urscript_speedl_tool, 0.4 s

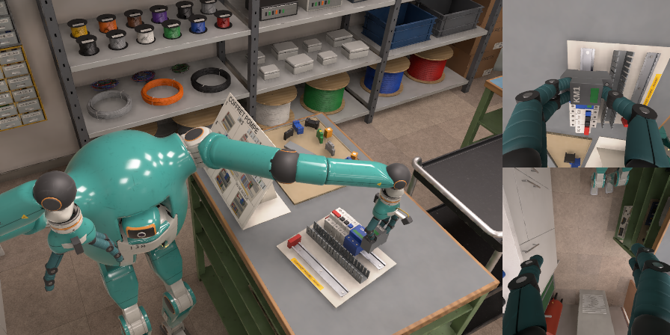R -339 830 587, 0 100 0, 83 0 56, 126, tips 0 -75 146, 12 74 147, -12 74 147. L 409 1080 912, -1 100 1, -80 0 -60, 39, tips 0 28 145, 12 -28 147, -12 -28 146. Base. Camera 1215, 1 67 74, 100 -2 0

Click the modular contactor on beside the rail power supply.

speedl(in_tool([0.000, 0.000, 0.000, 0.00, 0.00, 0.00]), a=5) # right
rq_move(0) # right
set_thumb([0.000, 0.000, 0.000]) # right
set_index([0.000, 0.000, 0.000]) # right
set_middle([0.000, 0.000, 0.000]) # right
speedl(in_tool([0.009, 0.001, 0.081, 0.00, 0.00, 0.02]), a=5) # left
rq_move(207) # left
set_thumb([0.000, 0.000, 0.000]) # left
set_index([0.000, 0.000, 0.000]) # left
set_middle([0.000, 0.000, 0.000]) # left
set_base([0.000, 0.000, 0.000])
